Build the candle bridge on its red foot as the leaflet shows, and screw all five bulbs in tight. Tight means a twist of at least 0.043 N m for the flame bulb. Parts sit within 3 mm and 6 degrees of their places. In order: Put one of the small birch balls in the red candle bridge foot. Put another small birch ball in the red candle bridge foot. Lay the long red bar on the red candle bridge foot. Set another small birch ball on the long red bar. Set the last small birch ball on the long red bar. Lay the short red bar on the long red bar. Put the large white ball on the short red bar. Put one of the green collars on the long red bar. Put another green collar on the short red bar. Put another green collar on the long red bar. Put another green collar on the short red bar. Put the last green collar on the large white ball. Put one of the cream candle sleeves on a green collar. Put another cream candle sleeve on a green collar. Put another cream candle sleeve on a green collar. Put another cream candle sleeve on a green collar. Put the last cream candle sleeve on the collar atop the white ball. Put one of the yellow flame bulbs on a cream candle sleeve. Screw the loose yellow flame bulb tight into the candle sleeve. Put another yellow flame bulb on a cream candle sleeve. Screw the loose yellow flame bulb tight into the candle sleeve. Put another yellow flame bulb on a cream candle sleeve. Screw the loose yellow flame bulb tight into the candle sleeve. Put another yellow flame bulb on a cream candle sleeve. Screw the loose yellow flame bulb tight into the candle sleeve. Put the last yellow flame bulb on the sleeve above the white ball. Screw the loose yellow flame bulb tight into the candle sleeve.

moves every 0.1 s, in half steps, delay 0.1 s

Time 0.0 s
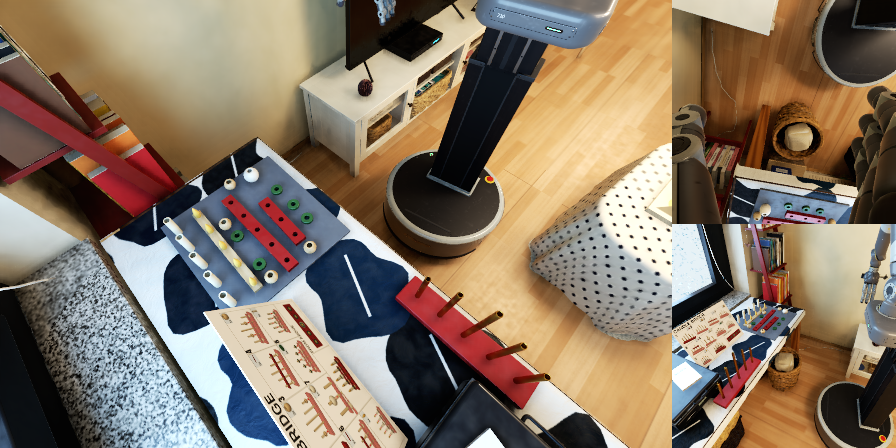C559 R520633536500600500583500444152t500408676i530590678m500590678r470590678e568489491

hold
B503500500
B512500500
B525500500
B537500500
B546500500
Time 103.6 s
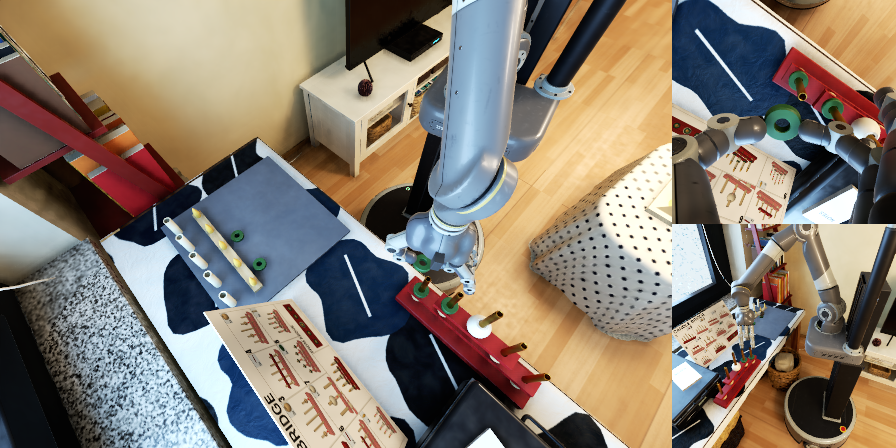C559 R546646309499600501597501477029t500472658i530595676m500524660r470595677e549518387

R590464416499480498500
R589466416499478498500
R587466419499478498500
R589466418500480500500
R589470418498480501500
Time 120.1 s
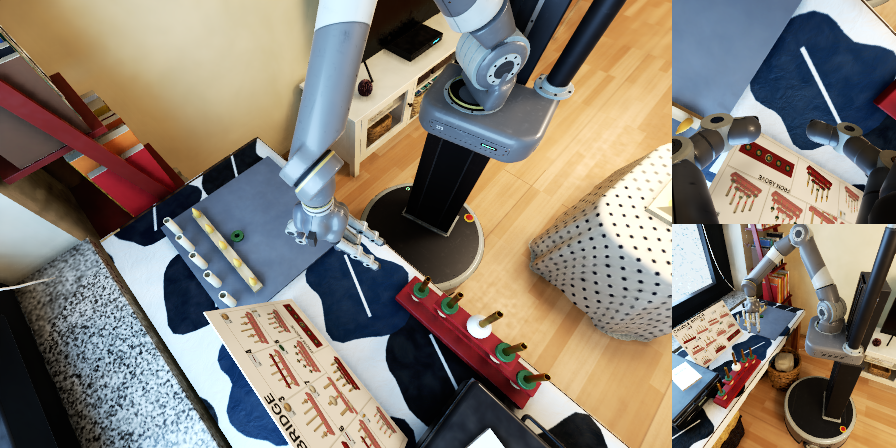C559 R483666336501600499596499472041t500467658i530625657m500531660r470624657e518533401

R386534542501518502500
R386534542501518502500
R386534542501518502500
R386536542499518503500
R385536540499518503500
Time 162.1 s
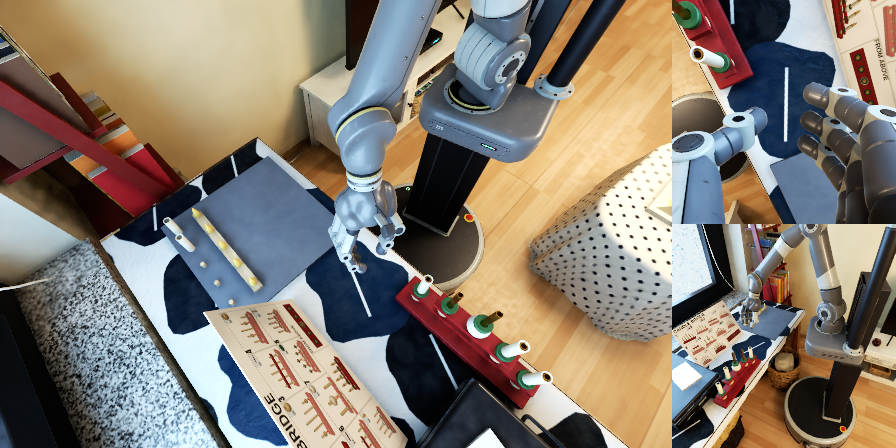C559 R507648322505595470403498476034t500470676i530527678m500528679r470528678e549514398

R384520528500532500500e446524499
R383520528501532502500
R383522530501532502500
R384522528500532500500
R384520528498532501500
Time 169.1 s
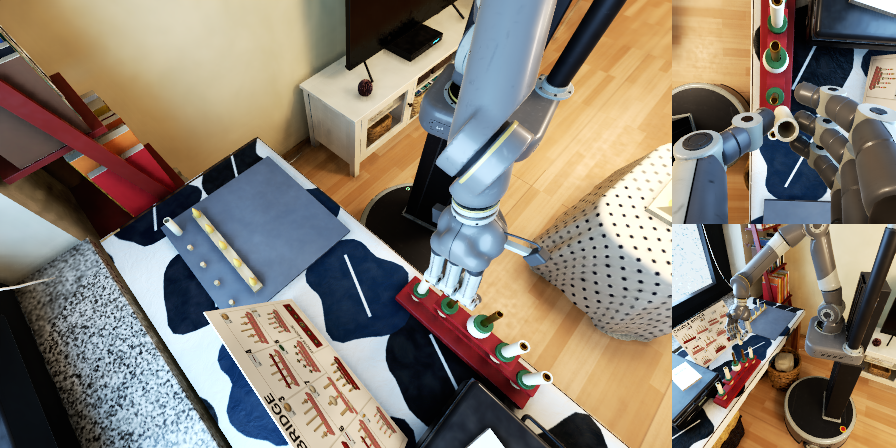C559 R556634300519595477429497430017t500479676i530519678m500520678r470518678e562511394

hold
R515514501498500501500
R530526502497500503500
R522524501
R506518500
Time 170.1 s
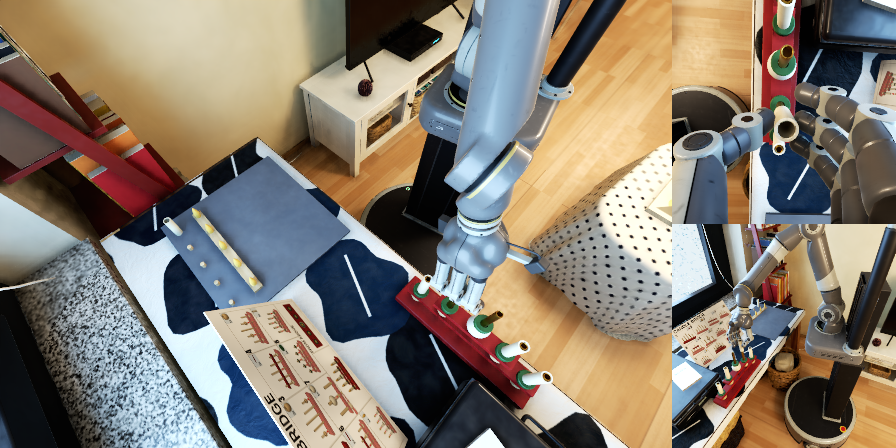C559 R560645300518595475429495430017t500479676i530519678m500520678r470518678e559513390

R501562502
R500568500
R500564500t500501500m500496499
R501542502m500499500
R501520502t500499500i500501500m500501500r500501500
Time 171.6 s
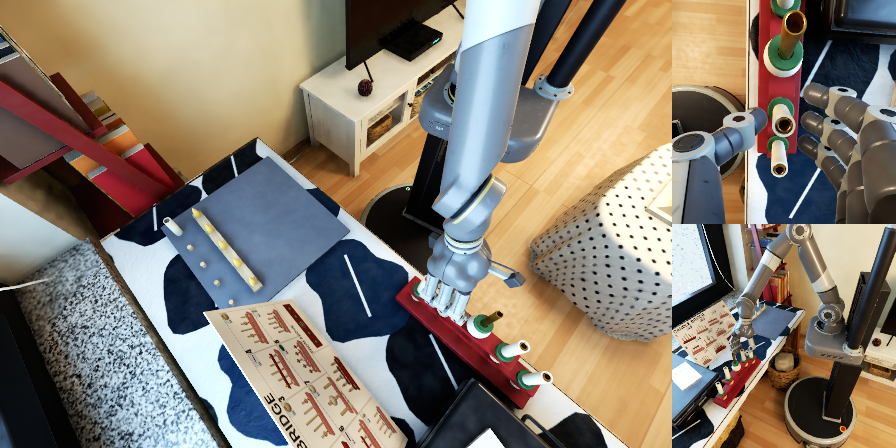C559 R558651301518595475429495430034t500471676i530527678m500528678r470527678e555516385

R446396528
R420424538499506498500
R400456547499520498500
R390486555499530496500
R388508556499532496500
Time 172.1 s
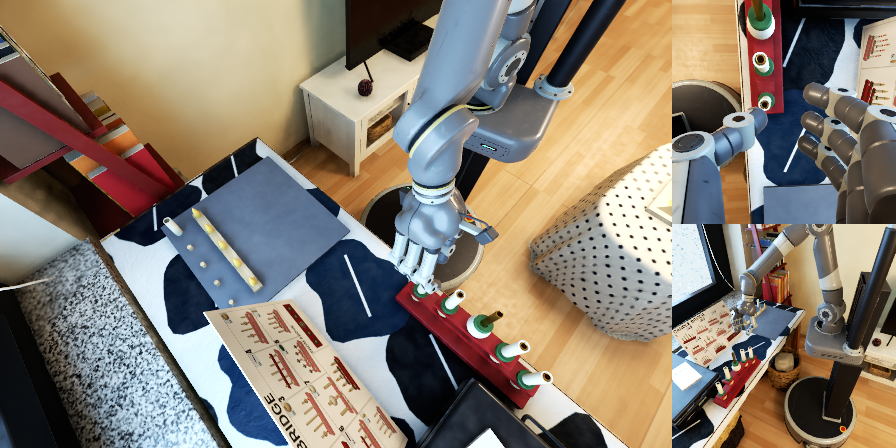C559 R536637312515594471420495440034t500471676i530527678m500528678r470527678e561510401

R388522554499532496500
R388526556499532496500e456510514
R388524556497532497500
R388524556497532499500
R390524555497532499500
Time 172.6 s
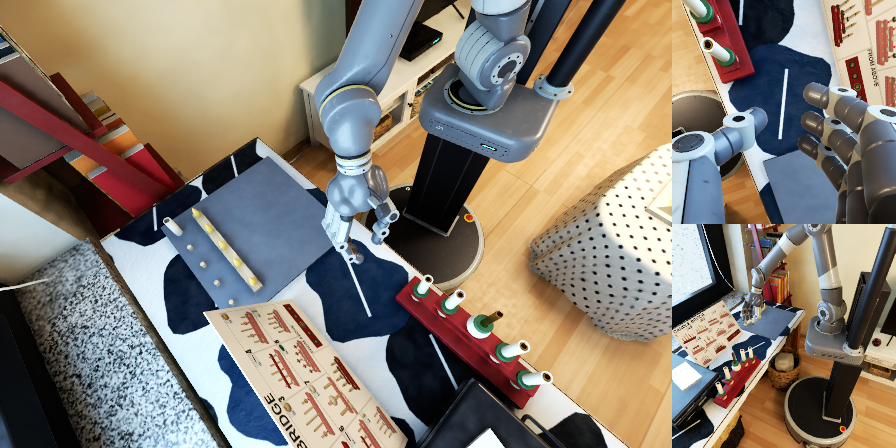C559 R502644328508593464404497471034t500471676i530527678m500528678r470527678e550513404

R392524553497532499500
R389524552496532501500
R388526550496532501500
R387526546496532500500
R386524542496532500500
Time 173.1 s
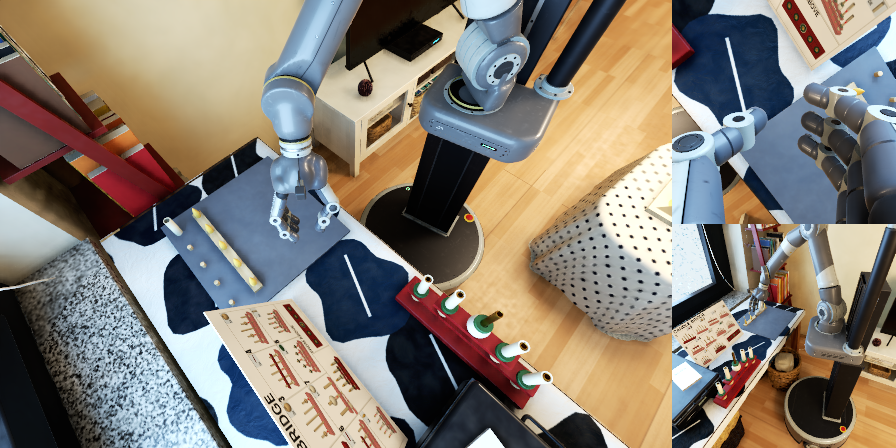C559 R473650341499592460400498498034t500471676i530527678m500528678r470527678e535520407

R385524540496532501500
R383524537496532501500
R382524533496532501500
R381524531496532501500
R383524528497532503500
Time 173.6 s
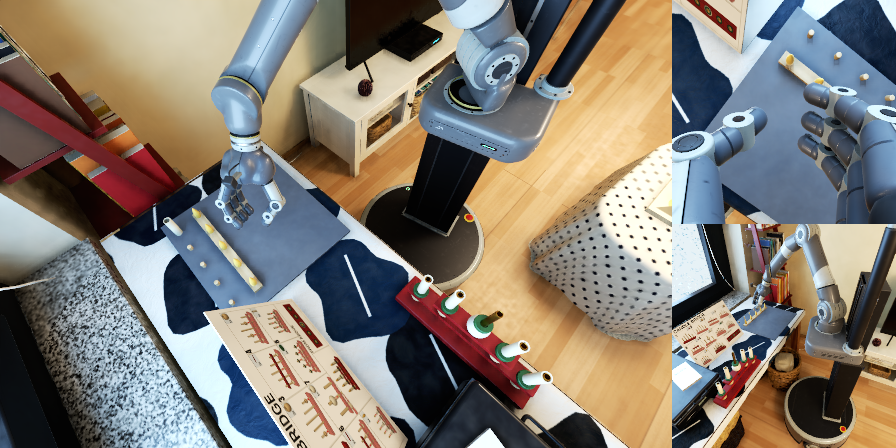C559 R440657351488591459404500528034t500471676i530527678m500528678r470527678e519531407

R382524526497532503500
R381524525495532504500e448556498
R381524525495532504500e450560497
R382524526495534504500
R383524524495534504500
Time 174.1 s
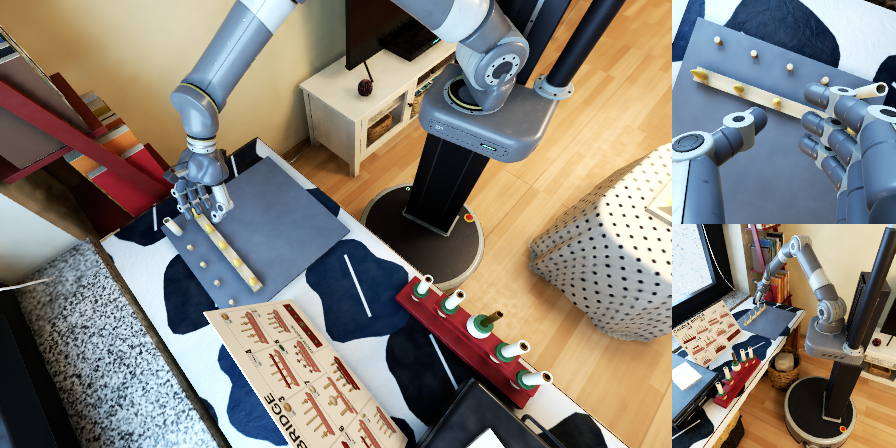C559 R407664359475589462417501556034t500471676i530527678m500528678r470527678e505548405

R382528522498532505500
R382530522498532505500
R394536520496530506500
R414542517496526506500
R444534510498520505500
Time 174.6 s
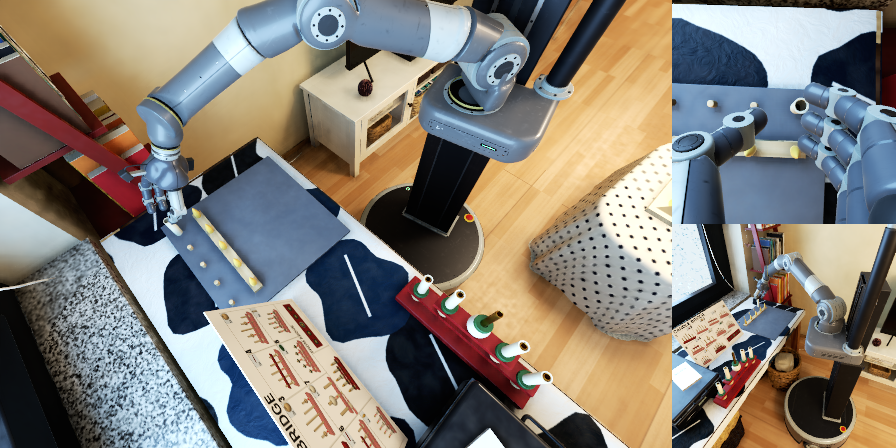C559 R377674366464588468436501576034t500471676i530527678m500528678r470527678e493574400

R477514500
R496500495
hold
hold
hold
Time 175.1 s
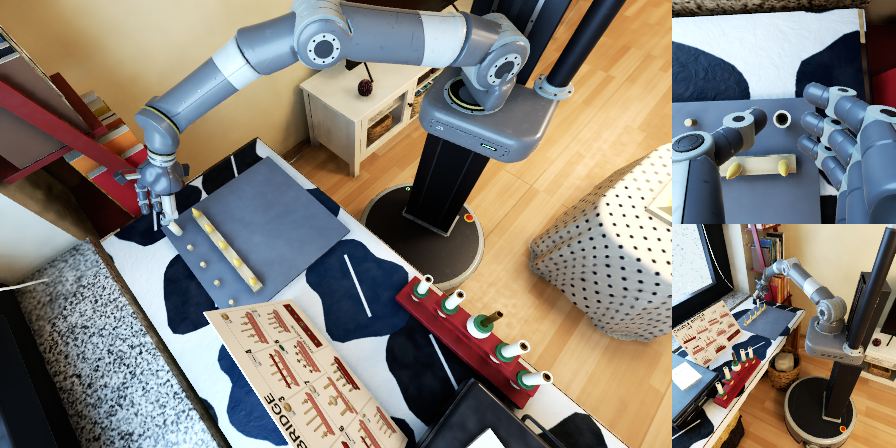C559 R374676366461587469439500579034t500471676i530527678m500528678r470527678e492577399

hold
hold
hold
R501540497
R501576497
R502572499
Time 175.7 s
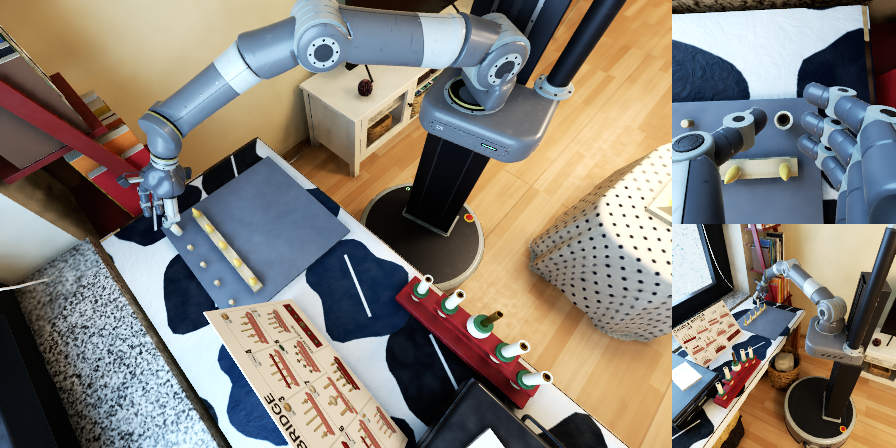C559 R374686365461587469439501579034t500471676i530527678m500528678r470527678e490583399

R501540502501500502500t500504500i500496500m500496500r500496500
R503516501t500512500i500489500m500489500r500488500
R500508500t500512500i500489500m500489500
Rt500502500i500499500m500499500r500499500
Rt500502499i500501500m500500499r500501500
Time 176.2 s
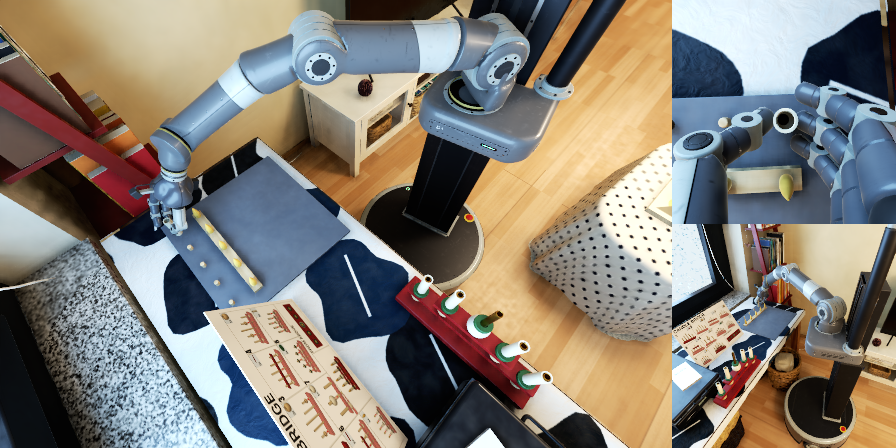C559 R374690365460587469439500579019t500479676i530518678m500521678r470518678e490586399

Ri500501500m500499499
Rt500504499i500497500m500496500r500497500
R500498500
R502488499
R502474499m500496499
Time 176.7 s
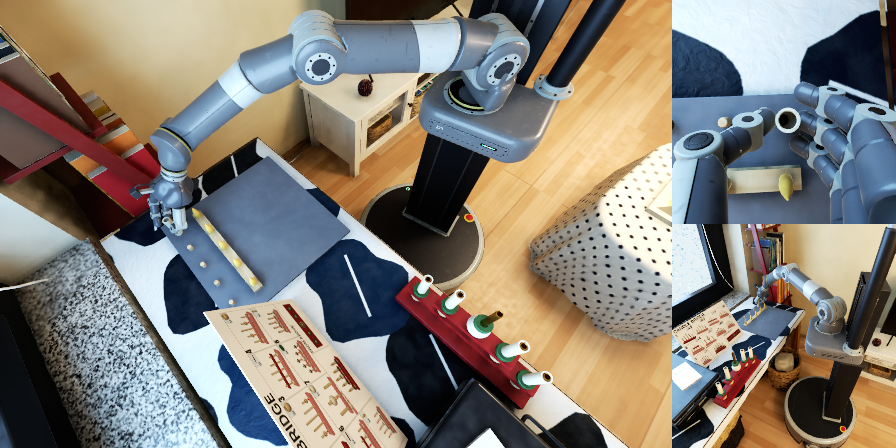C559 R375689365460587470439500579018t500480676i530517678m500521679r470517678e490585399

R500450500
R508434497500498500500
R537426484500488500500
R574430470499478498500
R597440462500472500500
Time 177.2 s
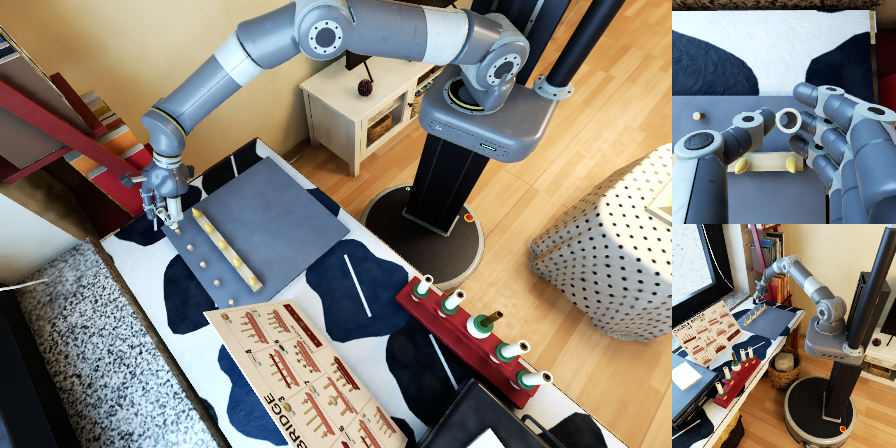C559 R383672362463586466432500574018t500480676i530517678m500521679r470517678e495567400

R607454461502470499500
R610466457501470497500
R611468455501472497500
R612470457501472497500
R612470457499470498500
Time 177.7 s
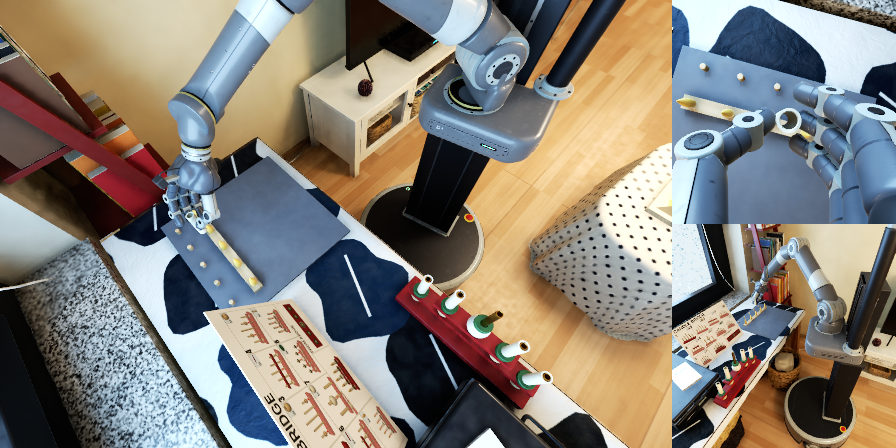C559 R413661350472586458415498553018t500480676i530517678m500521679r470517678e508543404

R611470455499470498500
R611470455501472497500
R611470455501472497500
R612470457500470496500
R612470457499470496500m500495498e543462512
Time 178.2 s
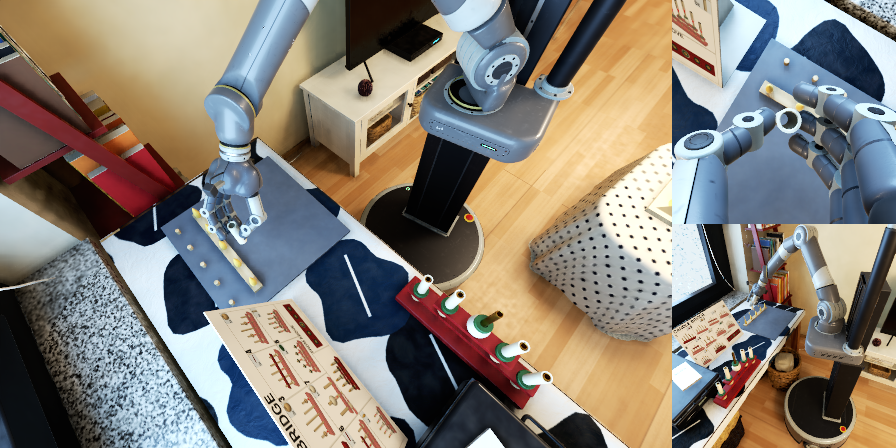C559 R447652337486587452403498526018t500480676i530517678m500521679r470517678e522529407

R611470455499470498500e544464509
R611470455501472497500e546466502
R611468455501472497500e546468498
R611468455499470498500e547472495
R611470455499470498500e547474495
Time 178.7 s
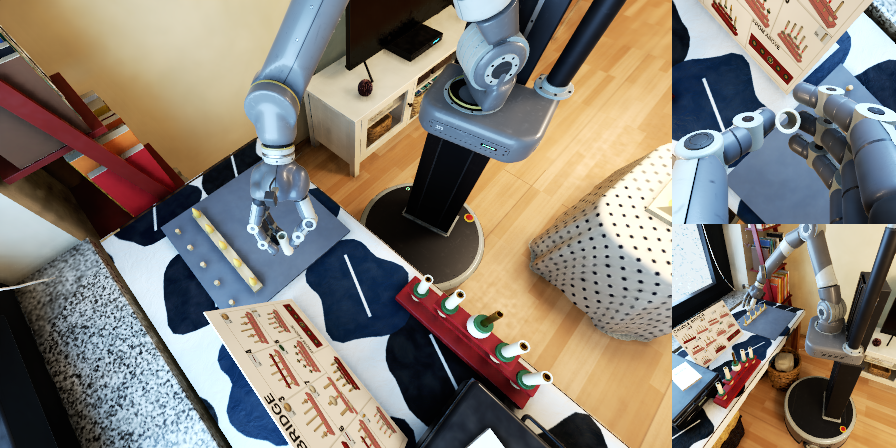C559 R478643325499587450400498499017t500480676i530517678m500521678r470517678e535519408

R611470453499470498500
R611470453499472498500
R611470455500472500500
R611468455500470500500
R609468455501470497500
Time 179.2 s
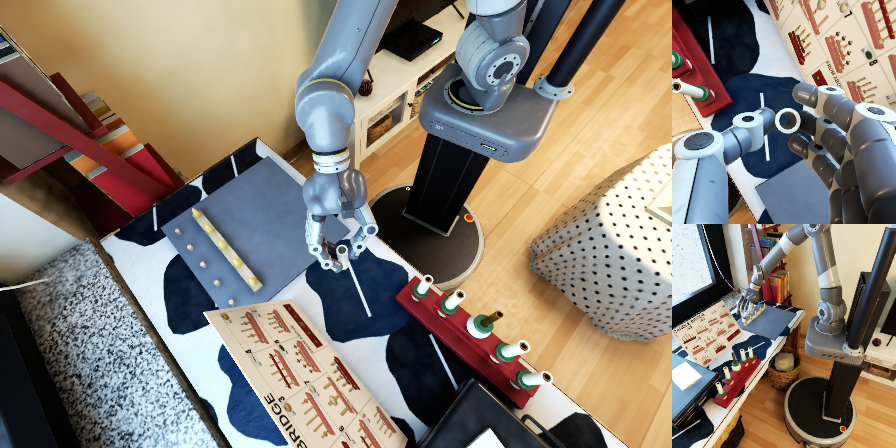C559 R506635314510587451403497475017t500480676i530517678m500521678r470517678e549513406

R609470455501472497500
R611470455499472498500
R611468455499472498500
R609468454500472500500
R609470454500472500500
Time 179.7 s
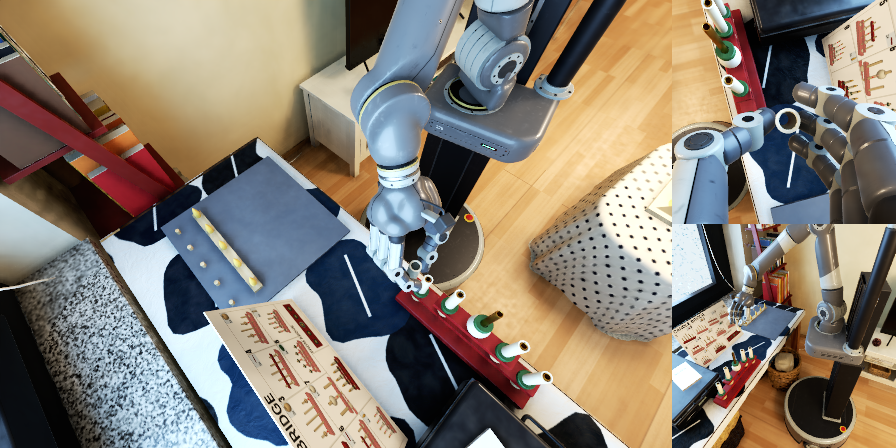C559 R537627301523587456413498450017t500480676i530517678m500521678r470517678e560510403

R611474455499472498500
R609480455499472498500
R594494461499476498500e491506480
R574506469497480499500e482508479
R539506484497488499500e486506486
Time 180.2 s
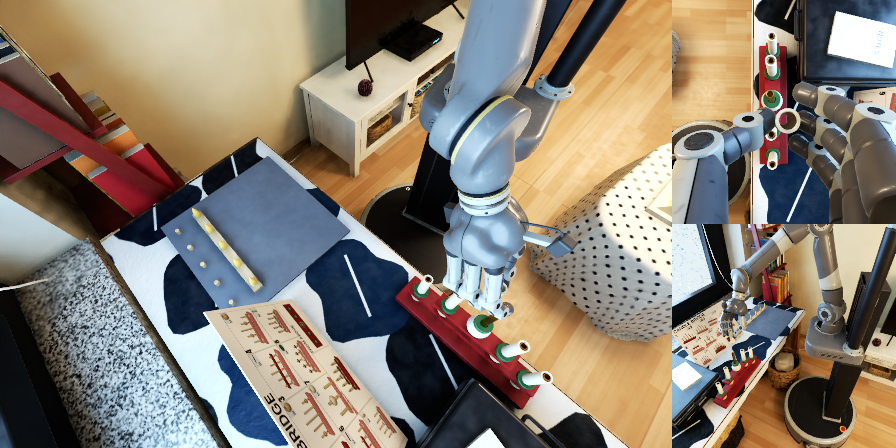C559 R565624290533587463428498431017t500480676i530517678m500521678r470517678e560511398

R513502495
R500500500500500500500
R498500501
hold
hold
hold
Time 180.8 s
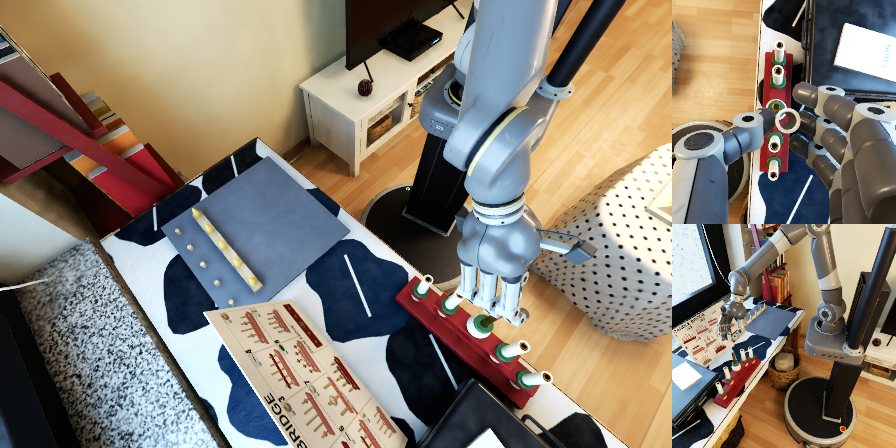C559 R566624290533587463429498430017t500480676i530517678m500521678r470517678e560511397

hold
R499500503
hold
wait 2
R521512492
R538524486498500501500
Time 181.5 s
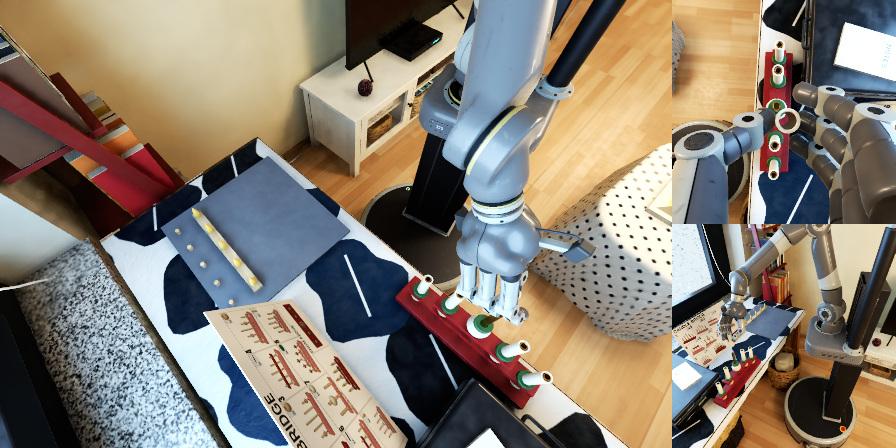C559 R568625290533587463429498430018t500480676i530517678m500521678r470517678e560511397

R530526489
R510520498
R499520503
R498522501
R502524499
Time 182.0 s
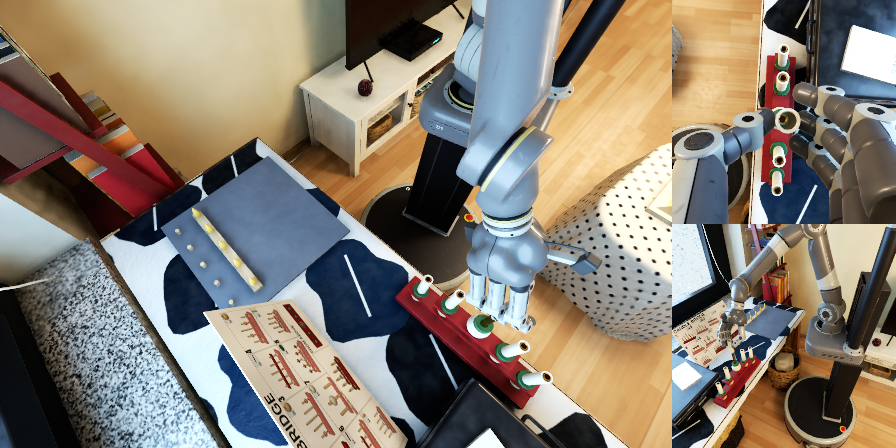C559 R572632288533587462429497430017t500480676i530517678m500521678r470517678e557513393

R500528500
R501544502
R500562500
R497568499
R498564501m500497499
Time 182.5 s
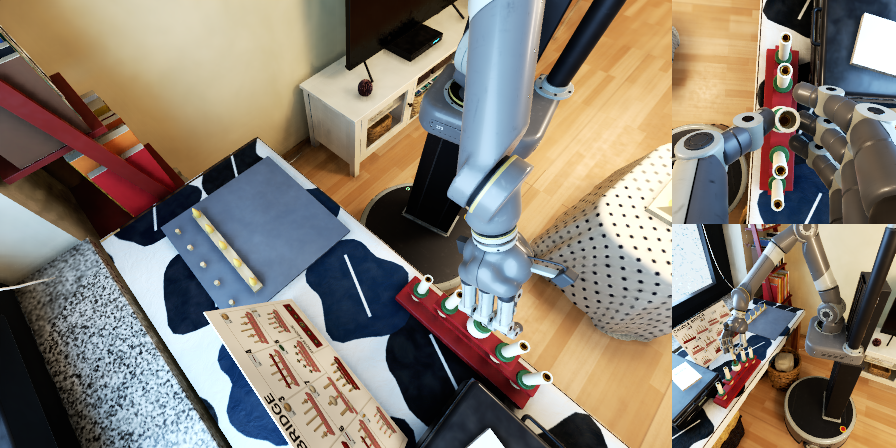C559 R572647288534587463429497430017t500480676i530517678m500521678r470517678e549518386

R501544502t500501500m500499500
R501520502t500499500i500501500m500501500r500501500
R500506500t500498500i500503500m500502500r500503500
Rt500496500i500504500m500503500r500504500
Rt500495500i500505500m500504500r500505500
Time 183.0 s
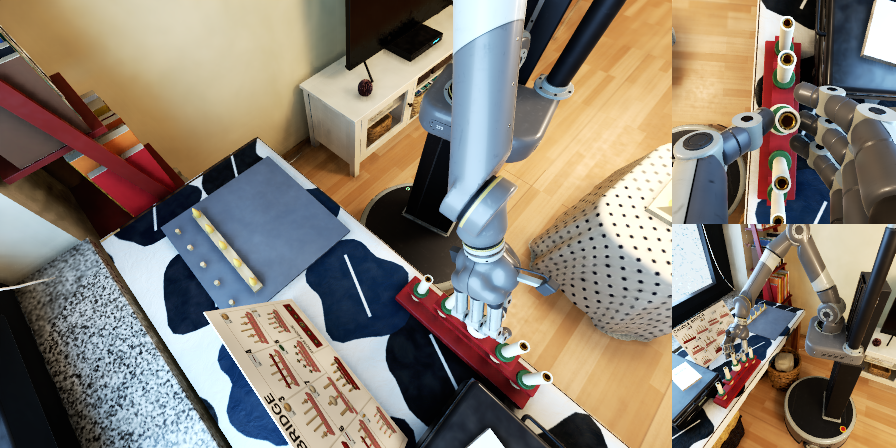C559 R572652288533586462429497430022t500478676i530519678m500523679r470519678e545521383

Rt500492500i500508500m500506500r500508500
Rt500494500m500503500r500507500
hold
R497492503
R480456514503494503500i500501500
